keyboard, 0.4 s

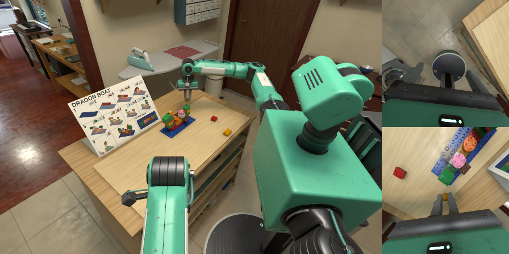R -3 658 1042, 0 100 0, -99 0 -16, 14. L -34 539 243, 0 100 0, 0 0 100, 110. Base. Camera 792, 2 65 76, 100 -3 0

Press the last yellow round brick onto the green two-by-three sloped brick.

R> a53 r33 s75 q19 x14
